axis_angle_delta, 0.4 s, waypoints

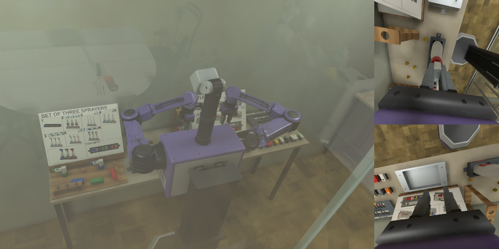R 405 -337 274, 1 0 -100, -4 100 0, 34. L 418 -86 262, 0 0 -100, -100 -2 0, 16. Base. Camera -717 455 1361, 68 -33 -65, -34 -93 12

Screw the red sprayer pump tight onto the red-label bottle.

right position: 0.0 0.0 0.0
left position: 0.0 0.0 0.0; rotation: -0.04 0.24 0.97 0.2; gripper: 3.4
